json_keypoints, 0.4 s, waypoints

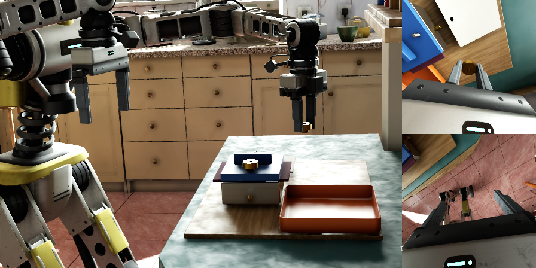R 339 -220 243, 0 0 -100, 0 -100 0, 110. L 571 212 132, 0 0 -100, 36 93 0, 31. Base. Camera 1087 -1208 469, -47 85 -22, 88 47 -6
{"right": {"points": [338.7, -219.8, 362.9, 338.7, -154.8, 242.9, 338.7, -284.8, 242.9]}, "left": {"points": [571.0, 212.3, 251.6, 579.7, 235.8, 131.6, 561.4, 188.2, 131.7]}, "base": [0.0, 0.0, 0.000]}

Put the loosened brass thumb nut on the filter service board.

{"right": {"points": [338.6, -219.9, 363.0, 338.6, -154.8, 243.0, 338.6, -284.8, 243.0]}, "left": {"points": [583.7, 233.1, 180.0, 592.8, 237.3, 60.0, 574.9, 227.9, 60.0]}, "base": [0.1, 0.0, 0.000]}
